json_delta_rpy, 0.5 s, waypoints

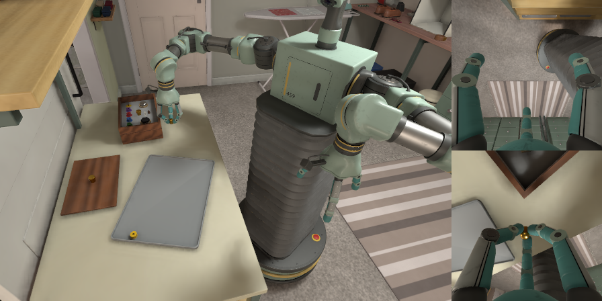R 383 -418 117, 0 0 -100, -99 11 0, 11, tips 0 -15 146, 9 5 146, -13 9 146. L 363 269 240, 0 0 -100, 0 -100 0, 142, tips 0 82 147, 71 -41 147, -71 -41 147. Base. Camera 870 397 764, -53 -53 -66, -72 69 3

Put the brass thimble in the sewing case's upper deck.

{"right": {"position": {"x": -0.1, "y": -155.5, "z": 2.0}, "rotation": {"roll": 0.1, "pitch": 0.0, "yaw": -31.5}, "grip": 0.00, "thumb": {"thumb_x": 0.0, "thumb_y": 7.2, "thumb_z": -2.9}, "index": {"index_x": -7.3, "index_y": -3.2, "index_z": -4.1}, "middle": {"middle_x": 9.7, "middle_y": -7.0, "middle_z": -5.6}}, "left": {"position": {"x": 0.0, "y": -0.1, "z": 0.1}}}
